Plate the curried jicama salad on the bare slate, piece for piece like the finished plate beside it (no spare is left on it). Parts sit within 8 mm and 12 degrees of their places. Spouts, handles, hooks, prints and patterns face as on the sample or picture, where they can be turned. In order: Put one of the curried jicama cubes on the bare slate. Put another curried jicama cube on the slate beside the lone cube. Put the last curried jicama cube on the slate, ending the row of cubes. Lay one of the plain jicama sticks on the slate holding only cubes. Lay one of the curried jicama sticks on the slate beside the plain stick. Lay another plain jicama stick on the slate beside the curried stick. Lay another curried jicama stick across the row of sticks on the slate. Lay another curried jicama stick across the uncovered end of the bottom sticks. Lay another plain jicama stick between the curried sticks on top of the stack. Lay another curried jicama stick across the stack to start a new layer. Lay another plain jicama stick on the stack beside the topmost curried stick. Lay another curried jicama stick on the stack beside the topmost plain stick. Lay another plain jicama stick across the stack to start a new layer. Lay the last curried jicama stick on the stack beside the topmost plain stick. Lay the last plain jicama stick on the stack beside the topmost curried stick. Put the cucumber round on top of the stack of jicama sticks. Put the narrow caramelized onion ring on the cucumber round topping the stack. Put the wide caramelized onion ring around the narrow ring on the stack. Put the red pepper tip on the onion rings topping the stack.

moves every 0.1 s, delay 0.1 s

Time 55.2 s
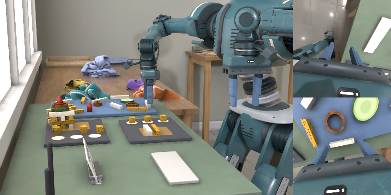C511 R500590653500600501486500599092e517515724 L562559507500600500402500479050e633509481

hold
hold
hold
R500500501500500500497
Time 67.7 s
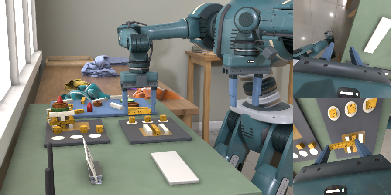C511 R497579564499600501597500523077e484522636 L562559507500600500402500479050e633509481

R525510477499501499500
R517512485499501499500
R508510493500501500500
R503506497
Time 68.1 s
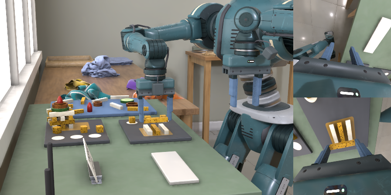C511 R506584556500600500598500521077e487525628 L562559507500600500402500479050e633509481

hold
R500501500
hold
hold
R500505500
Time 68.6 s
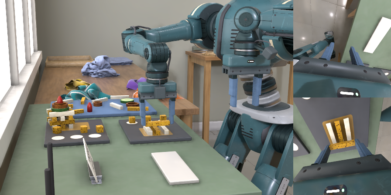C511 R507585555500600500598500521077e488525628 L562559507500600500402500479050e633509481

R500510500500501500500
R499510501
R499505500
R500502500
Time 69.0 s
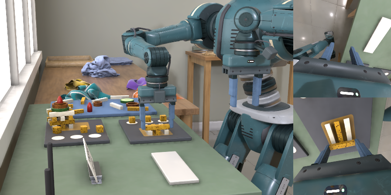C511 R507588555500600500598500520077e488527628 L562559507500600500402500479050e633509481

hold
hold
R501502500500500499511
hold
hold
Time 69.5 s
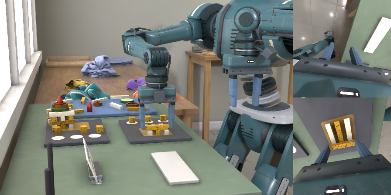C511 R507588555500600500598500520082e488527628 L562559507500600500402500479050e633509481

hold
R499494501
R498484502
R490478508500503500500
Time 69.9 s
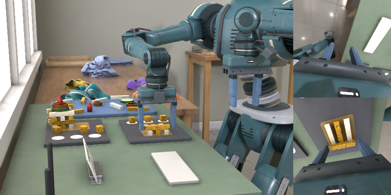C511 R506587556500600500598500520088e487526629 L562559507500600500402500479050e633509481

R478479518500510501500
R468485526500515500500
R463491530500517500500
R461495532500517500500
